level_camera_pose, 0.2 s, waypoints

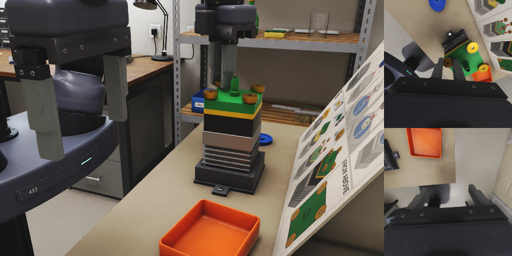R -105 124 320, 0 100 0, -36 0 -93, 96. L 52 136 573, 0 100 0, 49 0 -87, 21. Camera 301, 0 37 93, 100 0 0
R474531330500600500464500407096 L513534393500600500549500413021

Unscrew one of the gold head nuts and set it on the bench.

L513534393500600500586500449000
